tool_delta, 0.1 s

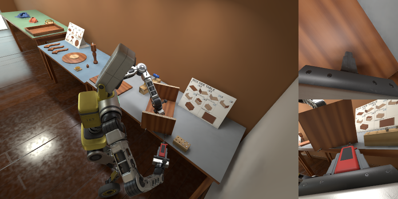R 199 1023 606, 21 0 98, 98 -1 -21, 42. L 197 1008 927, 28 95 16, 45 1 -89, 0. Base. Camera 1780, 6 66 75, 100 -9 0

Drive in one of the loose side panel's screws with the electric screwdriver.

R500500509500500500490 L488503517498497500500
